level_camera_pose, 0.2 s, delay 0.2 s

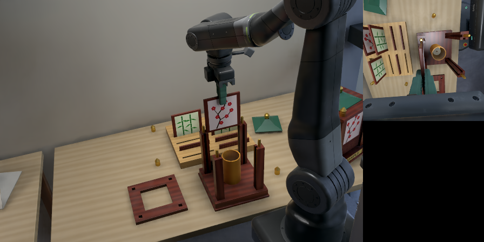R 62 598 977, 0 100 0, 26 0 -97, 5. Camera 899, -6 56 83, 99 10 0
R515649494500600500526500403005

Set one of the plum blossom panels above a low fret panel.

R516661494500600500526500403000
